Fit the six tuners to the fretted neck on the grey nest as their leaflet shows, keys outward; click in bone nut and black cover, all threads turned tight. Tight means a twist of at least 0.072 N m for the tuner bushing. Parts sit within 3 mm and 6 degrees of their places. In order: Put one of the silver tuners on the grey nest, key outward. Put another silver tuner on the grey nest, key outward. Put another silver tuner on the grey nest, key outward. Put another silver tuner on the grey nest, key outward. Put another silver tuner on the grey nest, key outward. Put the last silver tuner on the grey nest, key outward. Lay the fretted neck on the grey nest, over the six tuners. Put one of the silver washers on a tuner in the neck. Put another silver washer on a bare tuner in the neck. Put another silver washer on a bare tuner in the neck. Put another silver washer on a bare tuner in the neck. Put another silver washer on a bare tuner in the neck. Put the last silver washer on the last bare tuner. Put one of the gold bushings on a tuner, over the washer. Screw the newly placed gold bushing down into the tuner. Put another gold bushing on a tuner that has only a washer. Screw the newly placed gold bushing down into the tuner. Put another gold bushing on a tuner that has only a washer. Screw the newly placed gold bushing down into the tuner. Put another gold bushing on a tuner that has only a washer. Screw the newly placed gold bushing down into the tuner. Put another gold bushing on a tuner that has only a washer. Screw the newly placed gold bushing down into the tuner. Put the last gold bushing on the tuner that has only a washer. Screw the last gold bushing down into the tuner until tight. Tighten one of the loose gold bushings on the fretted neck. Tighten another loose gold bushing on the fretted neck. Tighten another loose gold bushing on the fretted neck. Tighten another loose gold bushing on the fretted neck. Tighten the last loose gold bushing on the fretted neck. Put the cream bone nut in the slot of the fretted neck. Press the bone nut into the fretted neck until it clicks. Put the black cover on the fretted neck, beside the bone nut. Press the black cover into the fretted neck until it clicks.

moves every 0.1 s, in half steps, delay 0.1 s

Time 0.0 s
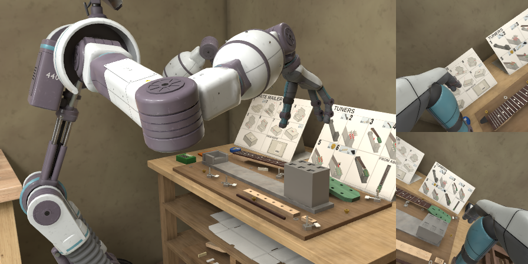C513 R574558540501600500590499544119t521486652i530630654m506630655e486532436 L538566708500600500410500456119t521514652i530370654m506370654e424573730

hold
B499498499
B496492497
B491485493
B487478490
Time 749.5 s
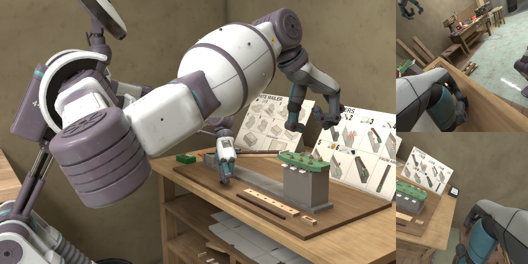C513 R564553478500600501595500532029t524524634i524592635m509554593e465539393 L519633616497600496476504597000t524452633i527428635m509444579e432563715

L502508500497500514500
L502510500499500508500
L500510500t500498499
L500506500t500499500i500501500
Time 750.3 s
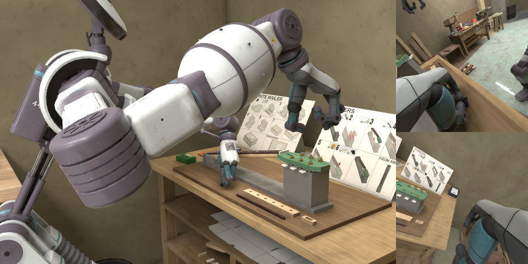C513 R564553478500600501595500532029t524524634i524592635m509554593e465539393 L519636616489599494476503597000t524452633i527428635m509444579e435565713

Lt500509500i499493500m500500507
Lt500512501i499490500m500500507
Lt500513501i499489500m500500507
Lt500510500i499492500m500501506
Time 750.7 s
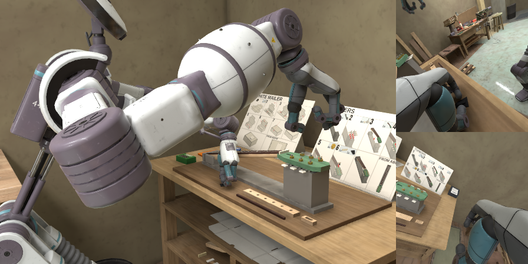C513 R564553478500600501595500532029t524524634i524592635m509554593e465539393 L519636616489599494476503597012t524463633i526418635m509445587e435565713

Li499496500
Lm500500502
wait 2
L500500500500502500500
hold
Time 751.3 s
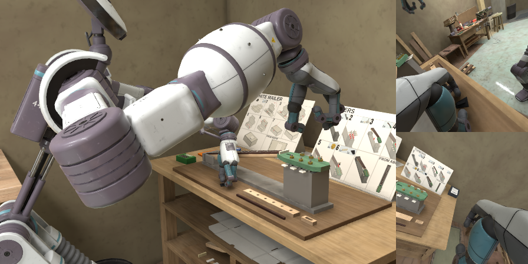C513 R564553478500600501595500532029t524524634i524592635m509554593e465539393 L519636616489599494476503597022t524471633i525412635m509446593e435565713

L500500500500500500500
hold
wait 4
L498490500503500490500
L494478499506502476500
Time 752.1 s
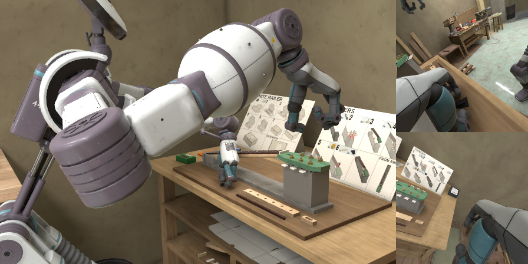C513 R564553478500600501595500532029t524524634i524592635m509554593e465539393 L519636616489599494477503597022t524471633i525412635m509446593e435565713

L488470497508504461500e452476524
L482470496511506449500
L478472496511508441500
L478478496512508439500
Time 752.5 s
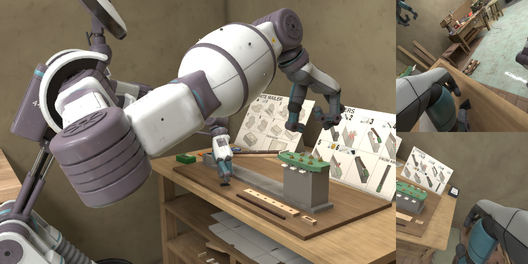C513 R565553478500600501595500532029t524524634i524592635m509554593e464539393 L519631616515599500480503598022t524471633i525412635m509446593e426561717

L482484498509506441500
L486492497507508442500
L492504497506506452500
L498510500505504466500
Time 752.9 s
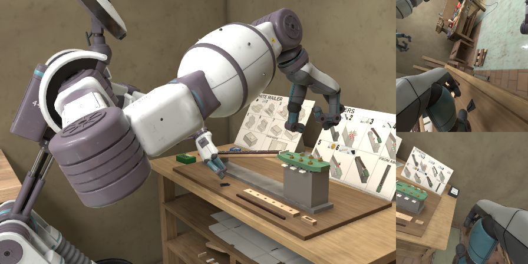C513 R564553478500600501595500532029t524524634i524592635m509554593e464539393 L517627616556583505486503599022t524471633i525412635m509446593e410563721

L500510500502502482500
hold
hold
hold
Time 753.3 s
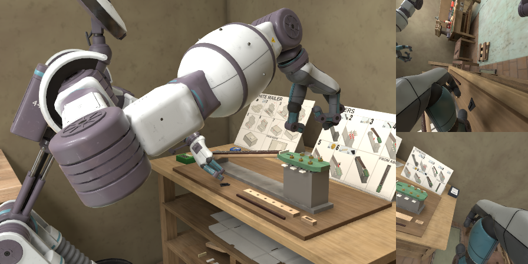C513 R564553478500600501595500532029t524524634i524592635m509554593e464539393 L517628616568573506489503599022t524471633i525412635m509446593e404566721

L510514503500504500500
L518526506500506500500
L516528503500506500500
L508522503
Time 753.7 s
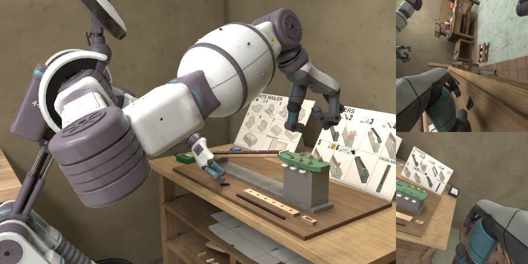C513 R564553478500600501595500532029t524524634i524592635m509554593e464539393 L519630616568573504491503600022t524471633i525412635m509446593e406566720

L500520500
L498518500
L500512500
hold
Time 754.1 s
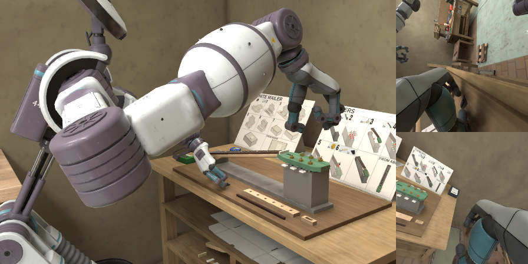C513 R564553478500600501595500532029t524524634i524592635m509554593e464539393 L519635616568573503492503600022t524471633i525412635m509446593e406568720

hold
Lt500499500i500502500
Lt500495500i500505500
hold
Li501505500
Li501505500
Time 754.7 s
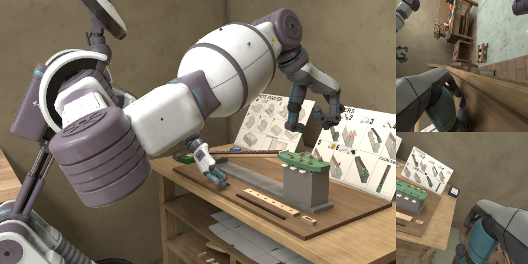C513 R564553478500600501595500532029t524524634i524592635m509554593e464539393 L519635616568573503492503600017t524467633i525416635m509446593e407568720

hold
Lt500498500i500505500
Lt500497501i500505500
Li501505500
Lt500497500i501506500
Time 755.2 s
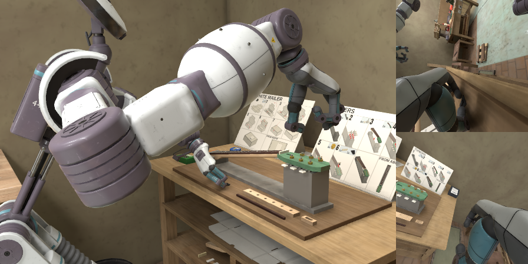C513 R564553477500600501595500532029t524524634i524592635m509554593e464539393 L519635616568573503492503600011t524464633i526420636m509446593e407568720

Lt500497500
Li501506499
Lt500497500i501506499
Lt500497499i501506499
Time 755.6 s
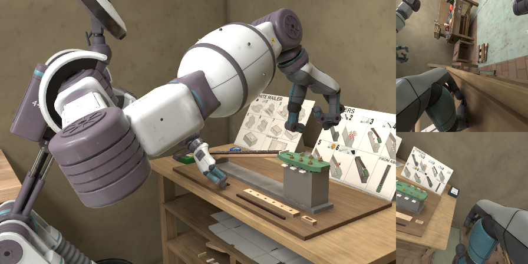C513 R564553477500600501595500532029t524524634i524592635m509554593e464539393 L519635616568573503492503600006t524461634i526424636m509446593e407568720

Lt500500499i500503499
Lt501499498
Lt501497498i501505497m500500496
hold
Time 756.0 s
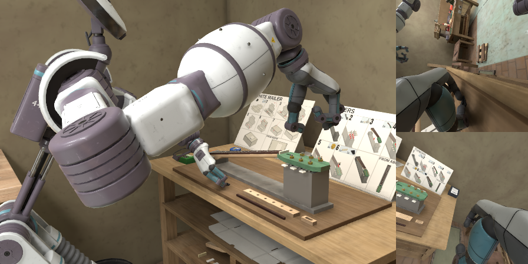C513 R564553477500600501595500532029t524524634i524592635m509554593e464539393 L519635616568573503492503600005t524461633i526425636m509446593e407568720

Lt500496499i501506498m500500496
Lm500500496
Lm500500496
Lm500500496
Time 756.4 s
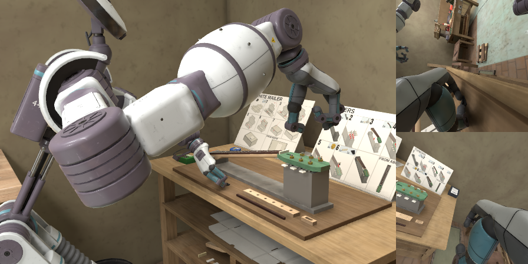C513 R564553477500600501595500532029t524524634i524592635m509554593e464539393 L519635616568573503492503600005t524461633i526425636m509445587e407568720

hold
Li501506497m500500496
L500500502
L500496502m500500497
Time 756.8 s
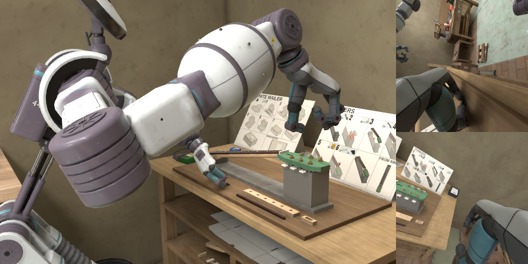C513 R564553477500600501595500532029t524524634i524592635m509554593e464539393 L519635616568573503492503600005t524460633i526425636m509445583e407568720

L502492502m500499498
L502490500t500497499i501504498
L500488500t500498499i501503499m500500502
L500486500m500501504
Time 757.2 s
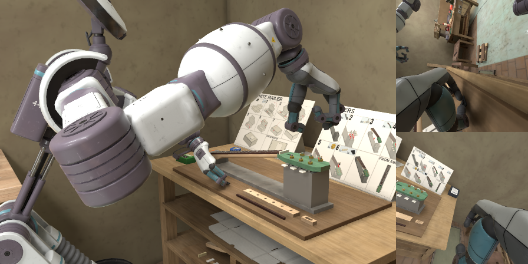C513 R564553478500600501595500532029t524524634i524592635m509554593e464539393 L520634616568573503492503600006t524461634i527426636m509445579e407567720

L500486500m500501504
L500486500m500500503
L500486500
L500484500e504486504
